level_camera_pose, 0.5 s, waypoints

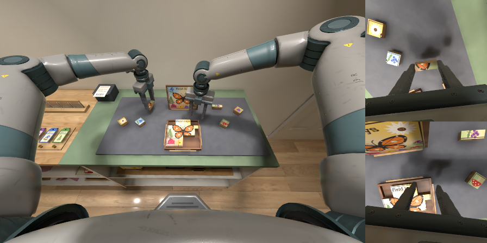R 80 521 447, 0 100 0, 96 0 -28, 56. L -198 515 539, 0 100 1, 30 -1 95, 64. Base. Head 0 52. Camera 608, 0 79 61, 100 0 0
R520630362500600500596500472056 L451629385500600501530499595064 B500500500 E500500

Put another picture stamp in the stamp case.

R555630372500600500585500448056 L481629360500600499580500560054
